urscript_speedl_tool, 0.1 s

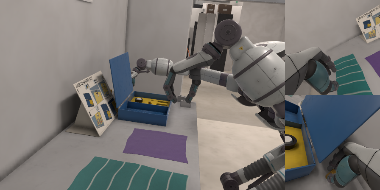R -77 548 1990, -7 100 -5, -82 -8 -57, 9, tips 21 40 153, 34 67 155, 9 71 154. L 155 241 860, 0 100 0, 100 0 0, 29, tips 22 -33 154, 34 -82 155, 9 -82 155. Base. Camera 598, 2 27 96, 100 -8 0

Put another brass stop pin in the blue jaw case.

speedl(in_tool([0.000, 0.004, -0.044, 0.00, 0.00, 0.00]), a=5) # right
rq_move(255) # right
set_thumb([0.000, 0.000, 0.000]) # right
set_index([0.000, 0.000, 0.000]) # right
set_middle([0.000, 0.000, 0.000]) # right
speedl(in_tool([0.000, 0.000, 0.000, 0.00, 0.00, 0.00]), a=5) # left
rq_move(194) # left
set_thumb([0.000, 0.000, 0.000]) # left
set_index([0.000, 0.000, 0.000]) # left
set_middle([0.000, 0.000, 0.000]) # left
set_base([0.000, 0.000, 0.00])
